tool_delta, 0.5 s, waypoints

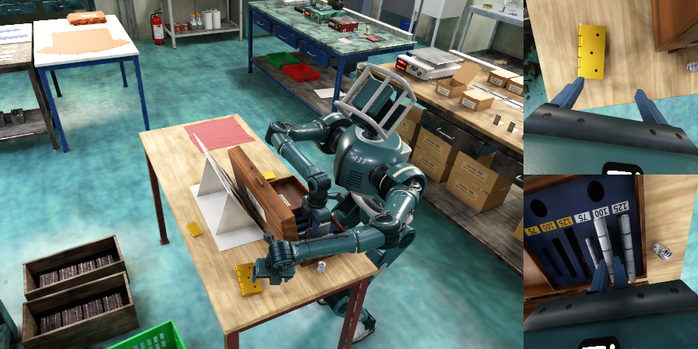R 206 975 1023, 0 100 0, 43 0 -90, 11. L 48 974 799, -11 92 37, 99 8 9, 91. Base. Camera 1066, 1 58 81, 100 -2 0

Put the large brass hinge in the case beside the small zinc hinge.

R500500499500500500489 L554443538498495482500 B500500500
